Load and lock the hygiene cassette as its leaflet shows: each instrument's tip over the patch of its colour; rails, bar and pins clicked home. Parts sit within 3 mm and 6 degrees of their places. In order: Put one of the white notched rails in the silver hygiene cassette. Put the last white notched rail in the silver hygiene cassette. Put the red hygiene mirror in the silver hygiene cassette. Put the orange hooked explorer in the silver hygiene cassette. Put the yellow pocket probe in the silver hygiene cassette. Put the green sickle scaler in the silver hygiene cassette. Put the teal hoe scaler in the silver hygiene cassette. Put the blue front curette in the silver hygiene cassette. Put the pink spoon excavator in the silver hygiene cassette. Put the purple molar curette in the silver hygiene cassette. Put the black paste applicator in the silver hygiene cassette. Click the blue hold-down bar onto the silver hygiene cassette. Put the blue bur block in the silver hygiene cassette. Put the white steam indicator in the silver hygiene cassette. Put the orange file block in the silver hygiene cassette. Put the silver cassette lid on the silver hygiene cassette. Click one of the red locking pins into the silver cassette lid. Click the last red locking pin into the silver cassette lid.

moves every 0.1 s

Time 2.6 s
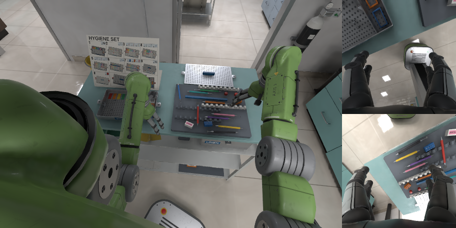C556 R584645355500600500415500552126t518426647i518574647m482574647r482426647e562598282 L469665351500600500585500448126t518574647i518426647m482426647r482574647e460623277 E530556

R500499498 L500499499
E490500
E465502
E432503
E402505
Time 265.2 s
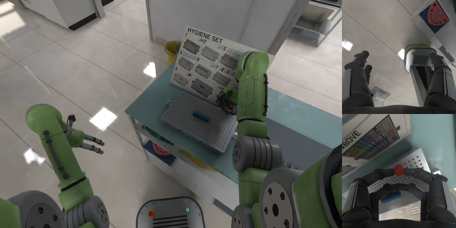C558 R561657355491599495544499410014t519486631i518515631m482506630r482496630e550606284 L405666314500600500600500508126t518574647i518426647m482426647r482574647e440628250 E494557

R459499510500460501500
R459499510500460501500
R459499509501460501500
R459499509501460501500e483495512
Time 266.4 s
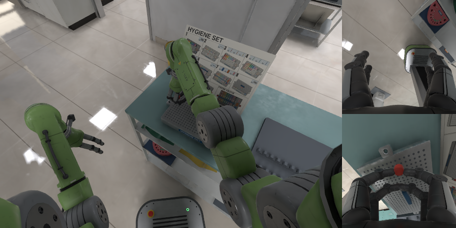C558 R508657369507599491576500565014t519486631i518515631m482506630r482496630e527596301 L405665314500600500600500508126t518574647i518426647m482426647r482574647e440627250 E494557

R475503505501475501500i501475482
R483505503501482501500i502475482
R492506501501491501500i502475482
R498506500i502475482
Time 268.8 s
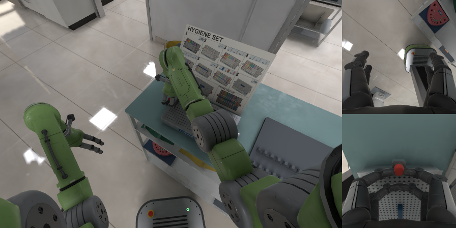C558 R501663371503600497555501583014t519486631i518515631m482506630r482496630e525601300 L405664314500600500600500507126t518574647i518426647m482426647r482574647e440627250 E494557

R501505500i502475482
R501503499i502475482
Ri503475482
Ri503475482
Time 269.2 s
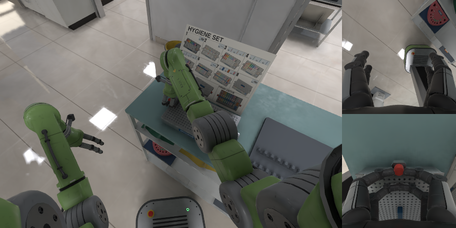C558 R501664371502600497555501583014t519486631i518515631m482506630r482496630e526602300 L405664314500600500600500508126t518574647i518426647m482426647r482574647e440627250 E494557

Ri503475482
R501500499i503475482
R501502499i503475482
R501505499i503475482
R501506499i503475483
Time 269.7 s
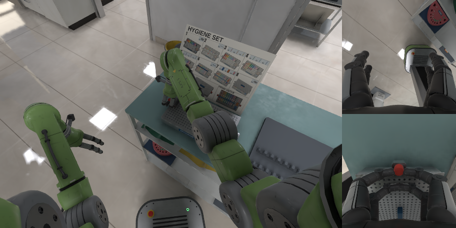C558 R501665371502600498555501583014t519486631i518515630m482506630r482496630e526602300 L405664314500600500600500508126t518574647i518426647m482426647r482574647e440627250 E494557

R501508499i503475483
R501510499i503475483
R501511500i503476483
R502513500i503476484
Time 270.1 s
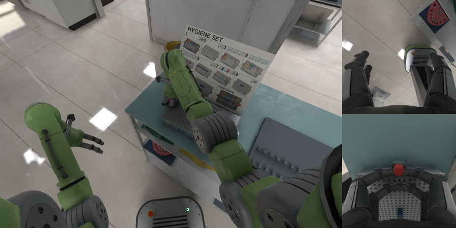C558 R501665372501600498555501583014t519485630i518515629m482506630r482496630e525603301 L405664315500600500600500508126t518574647i518426647m482426647r482574647e440627251 E494557

R501514499
R500500500499500499500t500518490i500477486
hold
hold
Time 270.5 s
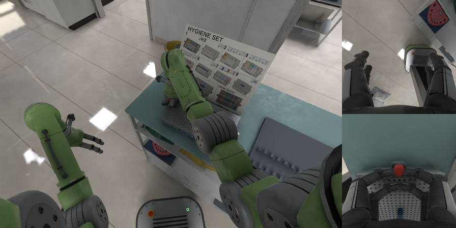C558 R501665371501600498555501583014t519485631i518515630m482506630r482496630e526603300 L405665314500600500600500508126t518574647i518426647m482426647r482574647e440627251 E494557

hold
hold
hold
R501501498499500499500
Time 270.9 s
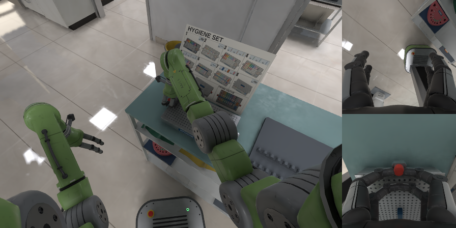C558 R501665371501600498555501583014t519486631i518515630m482506630r482496630e526603300 L405664314500600500600500508126t518574647i518426647m482426647r482574647e440627250 E494557

Rt499513492i500481489m500482488r500518487
Rt500505497i500493497m500493496r500507496
Rt500499500i500500501m500500501r500500501
Rt500498500i500501500m500501500r500499500
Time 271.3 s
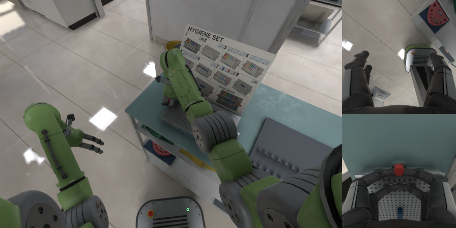C558 R501665371502600498555501583014t519486631i518516630m482506631r482495631e526602300 L405665314500600500600500508126t518574647i518426647m482426647r482574647e440627250 E494557

Rt500498500i500502500m500501499r500499499
Rt500497500i500502500m500502499r500498499
Rt500495500i500506500m500506499r500494499
Rt500494500i500509500m500513500r500486500
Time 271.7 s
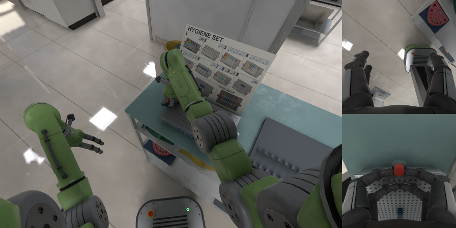C558 R501666371502600497555501583022t519481631i518519630m482509630r482492631e525602300 L405664314500600500600500508126t518574647i518426647m482426647r482574647e440627250 E494557

R501499499i500506500r500487500
Rt500499500i500502500
Rt500501500i500498500
Ri500496500
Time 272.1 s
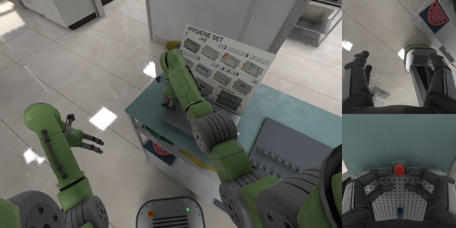C558 R501666371502600497555501583030t519478631i518524630m482521631r482479631e525602300 L405664314500600500600500508126t518574647i518426647m482426647r482574647e440627250 E494557

hold
R500496499
R500493499
R501487499
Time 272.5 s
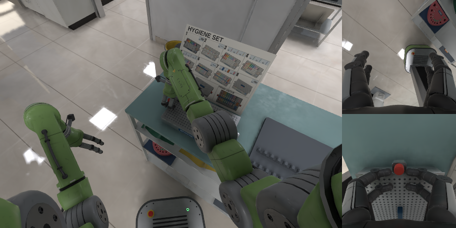C558 R501664371502600497555501583026t519479631i518521630m482521631r482479631e525602300 L405664314500600500600500508126t518574647i518426647m482426647r482574647e440627250 E494557

R502483499500501500500
R509481498500509500500
R519483495500519499500t500499500i500501500m500501500r500499500
R528489493500530499500
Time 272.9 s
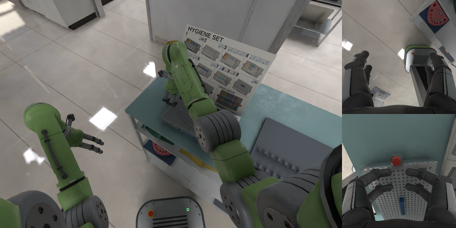C558 R505657370502600497566501575026t519479631i518521630m482521631r482479631e527600298 L405665314500600500600500508126t518574647i518426647m482426647r482574647e441627250 E494557

R533495492500536499500
R537498491500539499500
R537499491500539499500
R537500491499539499500
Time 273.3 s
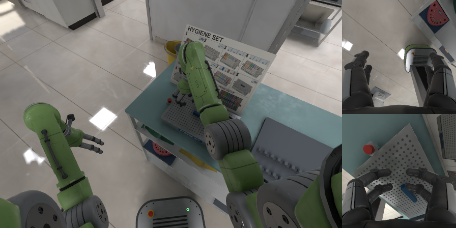C558 R519656367501600497595500530028t519478631i518522630m482522631r482478631e534603294 L405664314500600500600500508126t518574647i518426647m482426647r482574647e440627250 E494557

R536500492499539500500
R537499492500539500500
R537499491500540499500
R537499491499539499500
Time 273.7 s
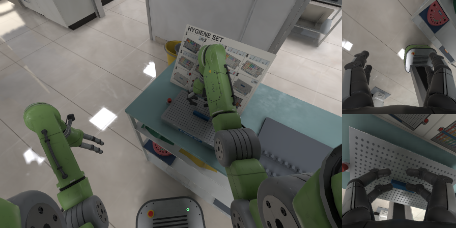C558 R532656364499600496598500480028t519478631i518522630m482522631r482478631e540607289 L405664314500600500600500508126t518574647i518426647m482426647r482574647e440627250 E494557

R537499491499539499500
R536499491499539499500
R536499491500539500500
R536499491500539500500
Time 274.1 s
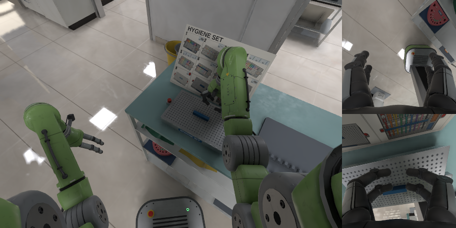C558 R547656360497600496571499430028t519478631i518522630m482522631r482478631e546610286 L405664314500600500600500508126t518574647i518426647m482426647r482574647e440627250 E494557

R536500491500539500500
R536500491500539499500
R536500491500539500500
R536499491500539500500
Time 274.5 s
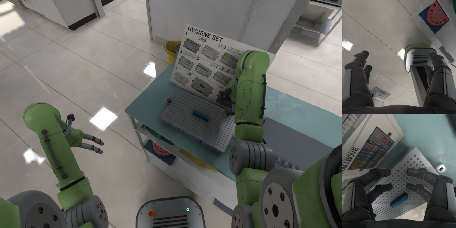C558 R562655356495600499521500402028t519478631i518522630m482522631r482478631e551614284 L405664314500600500600500508126t518574647i518426647m482426647r482574647e440627250 E494557

R536499491500540500500e511501496
R536499491500539500500
R536499491500539500500
R536499491500539500500
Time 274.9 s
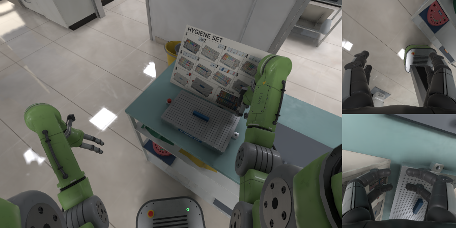C558 R579656352495600502458500409028t519478631i518522630m482522631r482478631e556616282 L405665314500600500600500508126t518574647i518426647m482426647r482574647e440627250 E494557

R536498491500539499500
R536499491501539499500e511503499 L500500499
R535499491501539499500e511502499
R535499491501539500500e512502499
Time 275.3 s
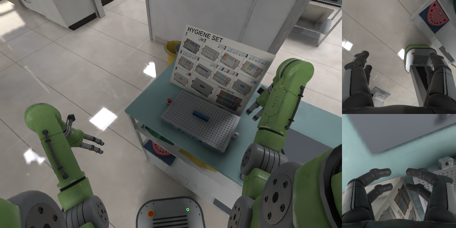C558 R594656348497600505415501447028t519478631i518522630m482522631r482478631e561617281 L405665314500600500600500508126t518574647i518426647m482426647r482574647e440627250 E494557

R535498491501540499500e513505502 Le500500501
R535498491501539499500
R535499491501539499500
R535499491501539499500
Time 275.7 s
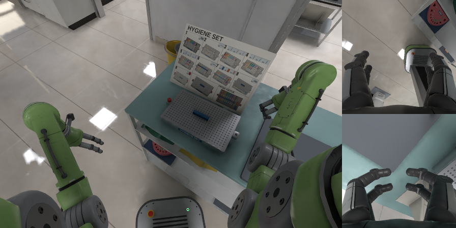C558 R609654345501600507400501502028t519478631i518522630m482522631r482478631e566618282 L405664314500600500600500508126t518574647i518426647m482426647r482574647e440626250 E494557

R535499491501539499500
R536499491501540499500
R536498491501540499500
R535499491501539499500
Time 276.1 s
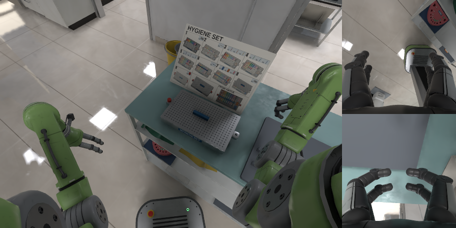C558 R625654341506600506418501557028t519478631i518522630m482522631r482478631e574620284 L405664314500600500600500508126t518574647i518426647m482426647r482574647e440626250 E494557

R535498491501539498500
R535498492501539498500
R535498492501539499500
R534499491501539499500
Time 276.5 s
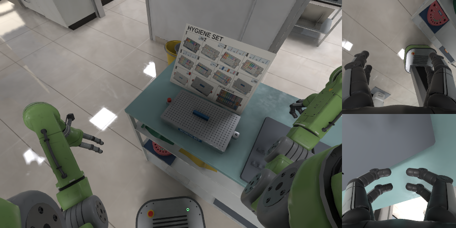C558 R640654338509600502461501592028t519478631i518522630m482522631r482478631e582619286 L405664314500600500600500508126t518574647i518426647m482426647r482574647e440626250 E494557

R534498491501539498500
R530498492501535498500
R526498494501529498500
R519498495501522498500
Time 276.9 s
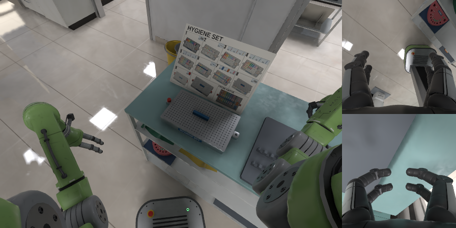C558 R653654334510599498511501599028t519478631i518522630m482522631r482478631e590615289 L405664314500600500600500508126t518574647i518426647m482426647r482574647e440626250 E494557

R512498496501515499500
R505498497500508499500
hold
R499499499
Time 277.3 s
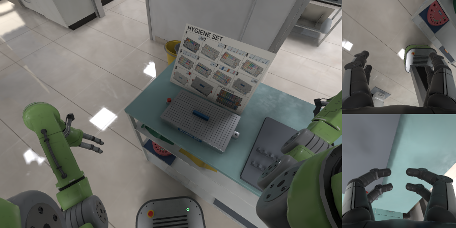C558 R656653333511599496525501597028t519478631i518522630m482522631r482478631e592614289 L405664314500600500600500508126t518574647i518426647m482426647r482574647e439626250 E494557

hold
B500500499
B499498489
B498496473
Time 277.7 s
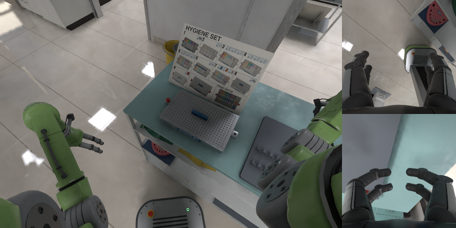C558 R657653333512599496525501597028t519478631i518522630m482522631r482478631e592614290 L405664314500600500600500508126t518574647i518426647m482426647r482574647e440626249 E494557

B498494455
B497492443
B496491437
B496491440
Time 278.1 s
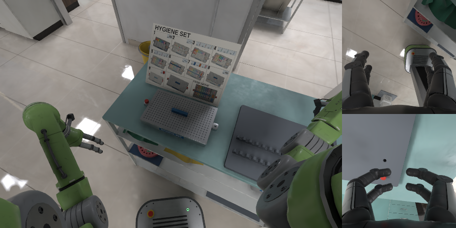C558 R656654333511599496525501597028t519478631i518522630m482522631r482478631e590614291 L405664314500600500600500508126t518574647i518426647m482426647r482574647e438626249 E494557

B498493450
B499495466
B499498483
hold
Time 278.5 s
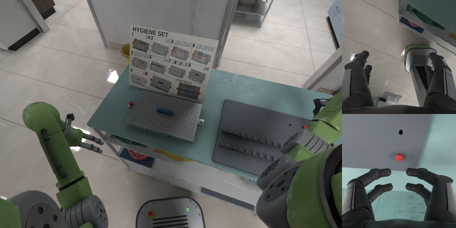C558 R656654334511599496525501597028t519478631i518522630m482522631r482478631e591614289 L404664314500600500600500508126t518574647i518426647m482426647r482574647e439626250 E494557

hold
hold
hold
hold
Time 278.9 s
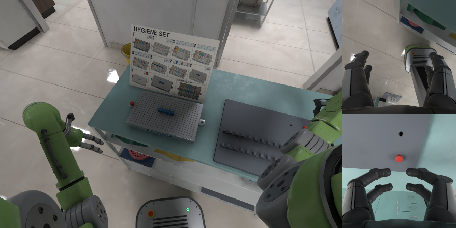C558 R657654333511599496525501597028t519478631i518522630m482522631r482478631e592614289 L405664314500600500600500508126t518574647i518426647m482426647r482574647e440626250 E494557

R499505499
R498510500501500501500
R498513500e497501497
R499512499e497501497
